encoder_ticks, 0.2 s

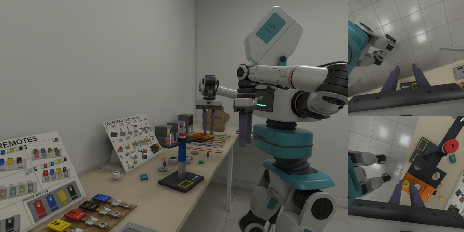R joints 105 26 -88 108 -76 92 13, 390 -60 219, 2 3 -100, 94 -34 1, 24. L joints 112 59 -88 129 -68 99 -149, 321 221 238, -1 0 -100, 66 75 0, 45. Torso joints 354. Base. Camera 658 953 429, -9 -99 -12, -100 9 0
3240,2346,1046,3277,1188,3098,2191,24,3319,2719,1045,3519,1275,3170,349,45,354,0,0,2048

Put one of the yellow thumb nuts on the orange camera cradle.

3264,2348,1021,3279,1203,3076,2487,0,3320,2718,1046,3519,1277,3171,349,45,354,0,0,2048
